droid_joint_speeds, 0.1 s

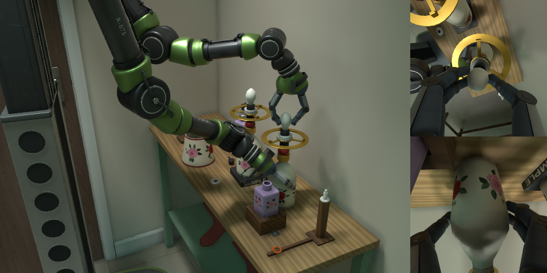R joints -24 9 51 -69 -50 -22, 589 -103 93, 66 17 -73, -25 97 0, 84, tips 0 -50 145, 12 51 146, -12 51 146. L joints -33 28 72 -7 -65 -168, 593 -102 302, -7 3 -100, 92 -37 -8, 28, tips 0 23 145, 12 -23 146, -12 -22 146. Torso joints 824. Base. Camera 100 -1099 792, 21 87 -44, 97 -25 -3

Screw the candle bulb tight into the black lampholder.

[0.00, 0.00, 0.00, 0.00, 0.00, 0.00, 0.45, 0.000, 0.000, 0.000, 0.000, 0.000, 0.000, 0.000, 0.000, 0.000, 0.00, 0.00, 0.00, 0.00, 0.00, 0.00, 0.74, 0.000, 0.011, 0.000, 0.000, -0.022, 0.001, 0.000, -0.021, 0.002, 0.000, 0.000, 0.000, 0.00]
